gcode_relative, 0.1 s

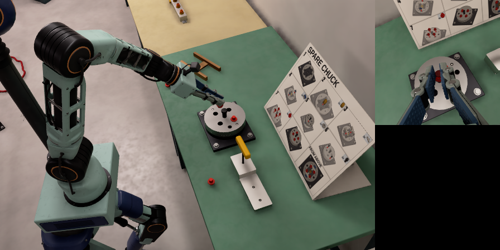R 469 249 163, 71 3 -71, 3 -100 -2, 12. Base. Camera 416 -611 1015, -5 66 -75, 99 -6 -12

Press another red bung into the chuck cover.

G91 G1 X-5.1 Y9.0 Z-15.0 A-0.2 B0.4 C-0.8 S0.0
